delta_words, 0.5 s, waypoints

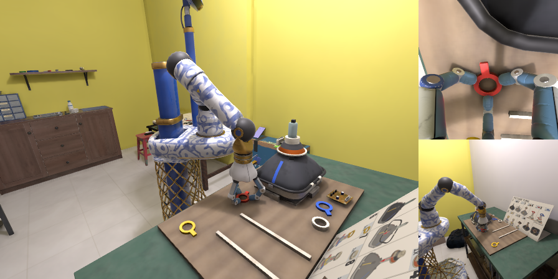R 90 424 578, -1 100 0, 28 1 -96, 40, tips 0 -29 132, 24 13 131, -23 13 131. Base. Camera 435, -2 32 95, 100 6 0

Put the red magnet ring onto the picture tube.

R right 11 up 73 away 4 cw 1 close 15t500507497i489494494m511494495 B500500500
